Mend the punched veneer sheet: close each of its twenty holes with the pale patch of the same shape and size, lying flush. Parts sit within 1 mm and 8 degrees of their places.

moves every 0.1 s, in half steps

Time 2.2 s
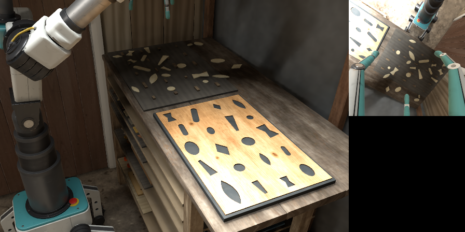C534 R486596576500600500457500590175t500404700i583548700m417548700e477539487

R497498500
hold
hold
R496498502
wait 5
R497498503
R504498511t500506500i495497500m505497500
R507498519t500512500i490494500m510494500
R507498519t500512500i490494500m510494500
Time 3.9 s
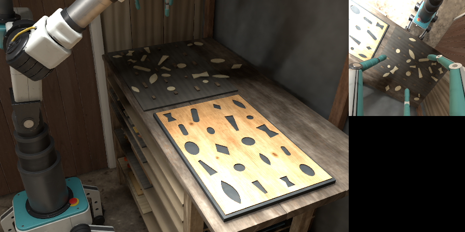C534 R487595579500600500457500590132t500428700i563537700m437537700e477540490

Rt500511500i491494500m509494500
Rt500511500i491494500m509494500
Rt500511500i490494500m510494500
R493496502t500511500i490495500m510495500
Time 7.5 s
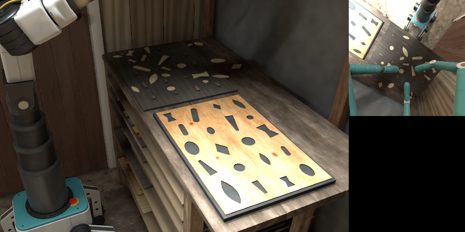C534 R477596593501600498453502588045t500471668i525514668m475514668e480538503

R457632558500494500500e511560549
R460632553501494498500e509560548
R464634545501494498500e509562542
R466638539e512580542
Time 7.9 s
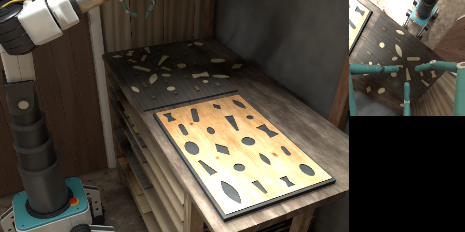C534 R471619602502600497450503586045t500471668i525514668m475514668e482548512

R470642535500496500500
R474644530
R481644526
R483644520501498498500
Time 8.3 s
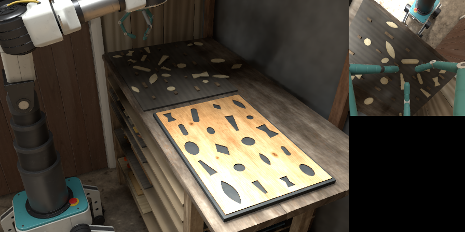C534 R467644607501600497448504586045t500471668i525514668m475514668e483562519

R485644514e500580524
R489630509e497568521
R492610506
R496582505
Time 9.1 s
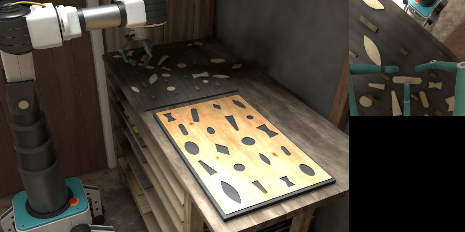C534 R466673609502600497448503585045t500471668i525514668m475514668e483580523

hold
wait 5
R499490502
R499482502
R502468510
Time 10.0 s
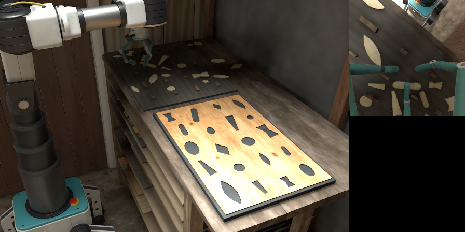C534 R466673609502600497448503585045t500471668i525514668m475514668e483580523

R509464521497502500500
R523476547497506500500
R533496566496510502500
R528516556
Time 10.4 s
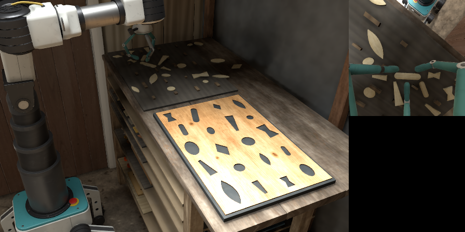C534 R469669615501600496450504587045t500471668i525514668m475514668e480579528

R517524533e478514534
R505524510e492512512
R502516501
hold
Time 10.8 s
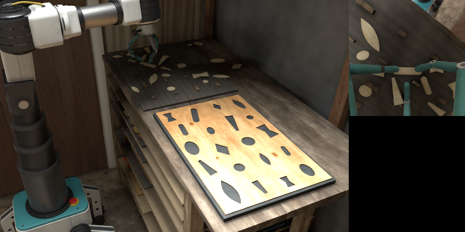C534 R471673619500600495452505588045t500471668i525514668m475514668e477581532

hold
R497500500
hold
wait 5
R500506500501502498500
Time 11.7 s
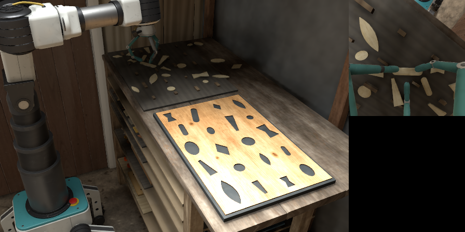C534 R472673619501600495452504588045t500471668i525514668m475514668e477582532

R501516498504502498500
R500522497
R500524497
R498518499
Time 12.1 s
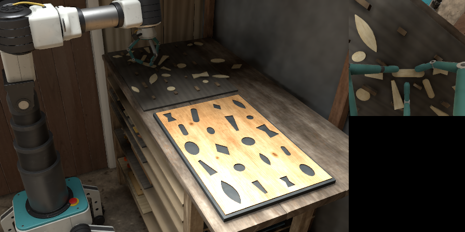C534 R472677619501600497453503588045t500471668i525514668m475514668e478584531

R497512500
hold
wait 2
R497500500
R497502500
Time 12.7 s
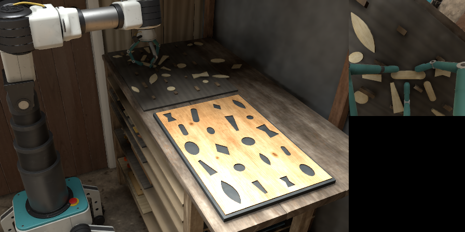C534 R472679619501600497453503588045t500471668i525514668m475514668e478585531

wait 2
Rt500503500i498499500m502499500
Rt500505500i496497500m504498500
Rt500505500
Rt500505500i496498500m504498500
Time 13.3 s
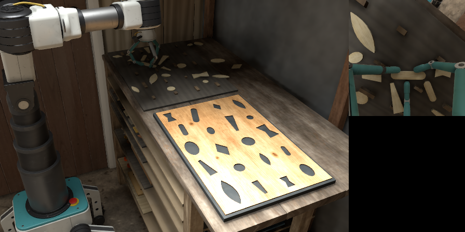C534 R472679619501600497453503588036t500476667i521512667m478513667e478585531

Rt500505500i496498500m504498500
Rt500505500i496498500m504497500
Rt500505500i496498500m504497500
Rt500505500i496498500m499500500
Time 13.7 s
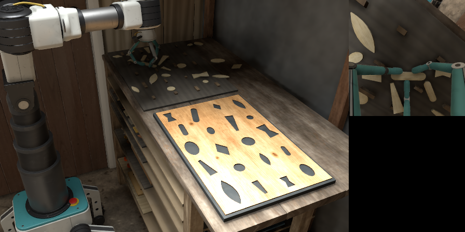C534 R472679619501600497453503588027t500482667i518510667m482510667e478585531

Rt500505500i496498500
Rt500505500i495498500
Rt500505500i495498500
Rt500505500i495498500
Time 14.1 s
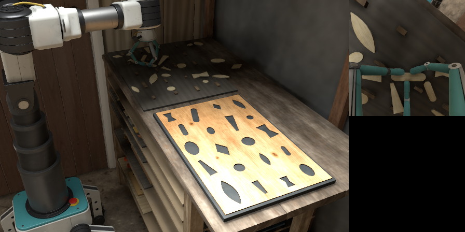C534 R472679619501600497453503588021t500487667i513507668m480512667e478585531

Rt500505500i500501500
Rt500505500i501501500m501500500
Rt500505500
Rt500505500m500499500
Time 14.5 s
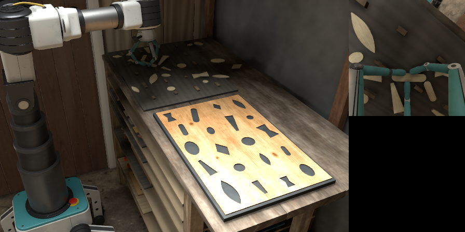C534 R472678619501600497453503588020t500491668i513507668m479514668e478585531

Rt500506500
Rt500501499i498499499m501498499
Rt500503497i496497497m505496498
Ri495497497m506495497
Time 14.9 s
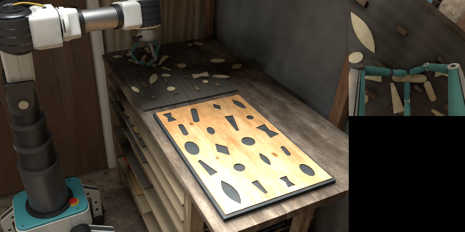C534 R472679619501600497453503588018t500493667i511506667m478513667e478585531

Rm506496498
hold
hold
R497492500
R497480500
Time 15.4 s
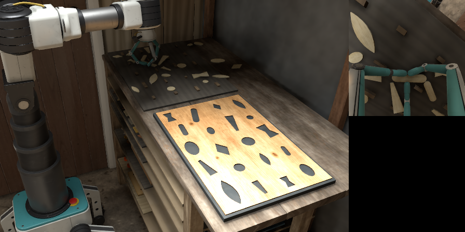C534 R472679619501600497453503588015t500493667i508504665m478513667e478585531

R501460493500502500500
R507446480500506500500t500504497i498500499m507495497
R524446442500516500500t500504498i499500500e534458445
R541456403500524500500m506496497
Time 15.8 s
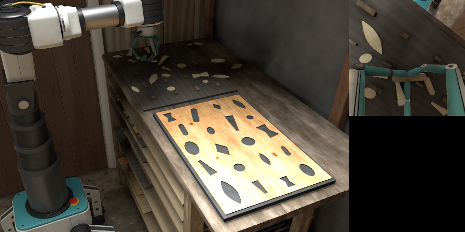C534 R473671615501600497456503590014t500494666i507504664m478514667e480580527

R553468374500532500500
R558480363500534500500t500503498
R558490363499536502500e544484369
R558494363497536500500
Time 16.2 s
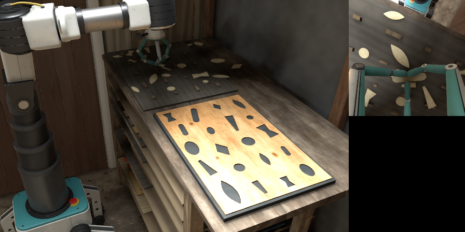C534 R483667593501600498474502597014t500494666i507504665m478514667e490575505

R558496363497536500500
R558498363497536500500
R558498363499534502500e510496369
R557498364499534502500e502492367
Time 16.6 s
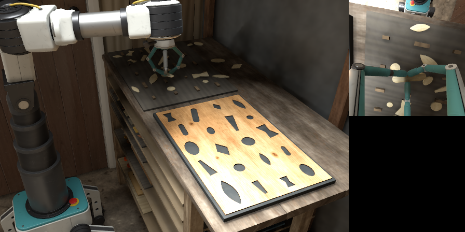C534 R494667569500600497495503600014t500494666i507504665m478514667e494574481

R557498364500536500500
R555498363498536499500
R558498363497536500500
R558498363497534500500e475502383
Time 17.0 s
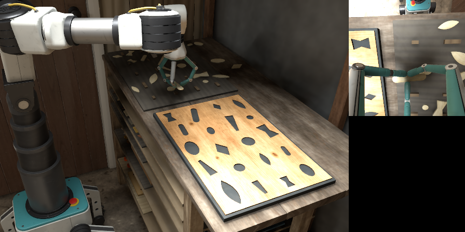C534 R504667545500600498516502599014t500494666i507504665m478514667e492574458

R558500363497534500500e467502382
R555502366498532499500e464502392
R551504380498524499500
R542508399498516499500
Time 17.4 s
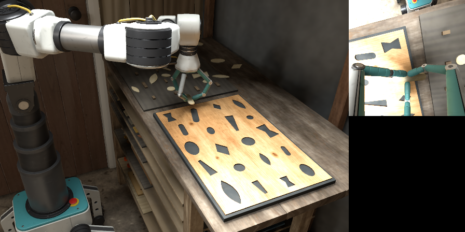C534 R514668522499600497535503594014t500494666i507504665m478514667e486574439

R529516430
R515522458
R504522483
R500516494
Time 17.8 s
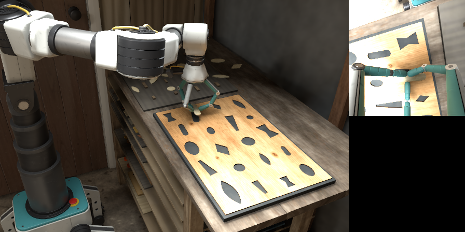C534 R518671512499600497538503593014t500494666i507504665m478514667e483576433

R497508500
hold
hold
hold
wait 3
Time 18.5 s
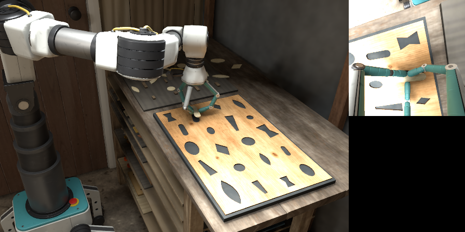C534 R518673512499600497538503593014t500494666i507504665m478514667e483577433

R496504502500510500500
R494510500500516500500
R494516500500516500500
R494514500
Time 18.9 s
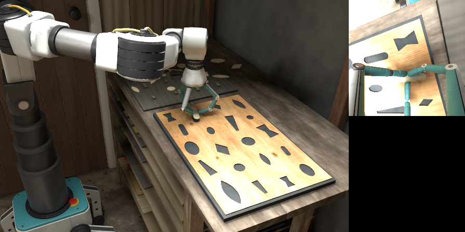C534 R518675512499600497544503590014t500494666i507504664m478514667e483577433

R497510500
R497506500
hold
hold
